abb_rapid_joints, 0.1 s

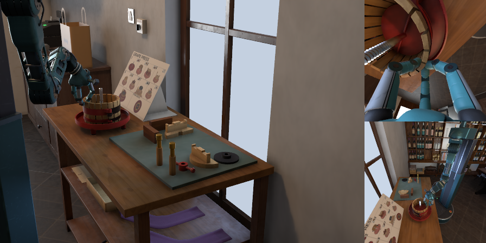R joints -29 13 102 -33 -84 -123, 491 160 132, 14 9 -99, -86 51 -8, 5, tips 0 -18 153, 6 4 149, -6 3 148. Torso joints 724. Base. Camera -836 -1065 678, 83 45 -34, 48 -88 0
MoveAbsJ [-29.0,13.1,102.2,-33.5,-84.1,-123.2], vmax, fine, tool0;
g_MoveTo 4.5;
Set_thumb [0.0,-17.7,153.4];
Set_index [6.2,3.6,148.6];
Set_middle [-5.9,3.4,148.2];
Set_torso [724.5];
Set_base [0.0,0.0,0.0];

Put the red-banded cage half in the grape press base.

MoveAbsJ [-29.0,12.9,102.0,-33.7,-83.5,-123.0], vmax, fine, tool0;
g_MoveTo 7.1;
Set_thumb [0.0,19.2,127.4];
Set_index [-0.8,-15.4,139.5];
Set_middle [1.1,-14.6,139.2];
Set_base [-0.2,0.0,0.0];
